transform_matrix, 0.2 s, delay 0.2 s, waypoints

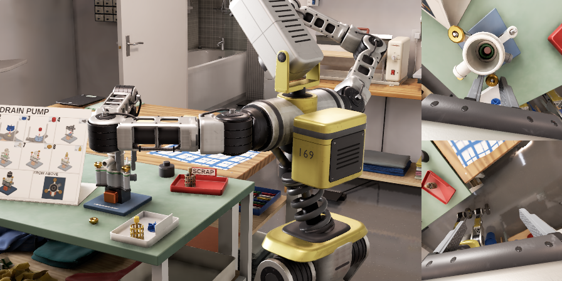R 370 -350 360, 0 0 -100, 0 -100 0, 110. L 467 243 138, 4 0 -100, -47 -88 -2, 31. Base. Camera -962 1222 704, 71 -65 -27, -68 -74 0
right matrix: 1.000 -0.001 0.000 0.370 -0.001 -1.000 0.000 -0.350 0.000 0.000 -1.000 0.360; gripper: 0.110
left matrix: 0.881 -0.472 0.040 0.467 -0.472 -0.881 0.001 0.243 0.035 -0.019 -0.999 0.138; gripper: 0.031
base: 0.000 0.000 0.000

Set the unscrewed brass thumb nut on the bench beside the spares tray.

left matrix: 0.666 -0.745 0.042 0.467 -0.745 -0.667 -0.005 0.243 0.032 -0.028 -0.999 0.138
